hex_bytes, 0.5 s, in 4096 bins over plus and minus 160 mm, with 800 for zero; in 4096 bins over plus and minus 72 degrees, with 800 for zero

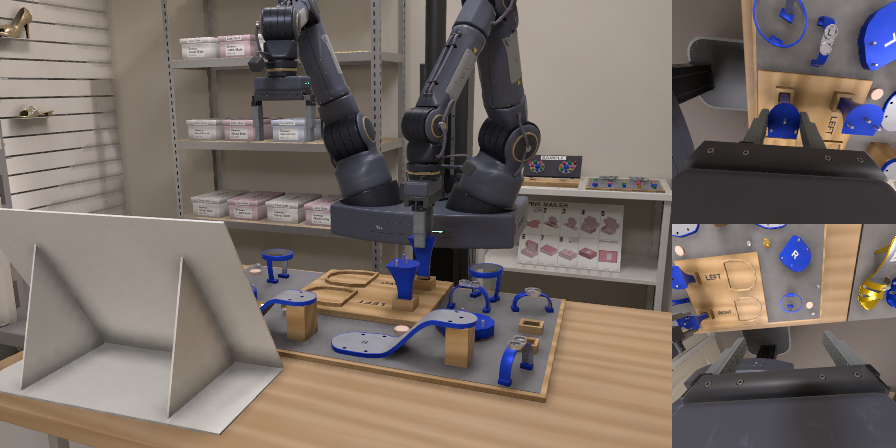R -110 91 1286, 0 100 0, -91 0 41, 110. L 169 292 1177, 0 100 0, -40 0 -91, 43. Base. Camera 1199, 0 22 98, 100 2 0

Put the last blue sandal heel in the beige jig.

8008008008008008000008048018D1800800800A5E800800800
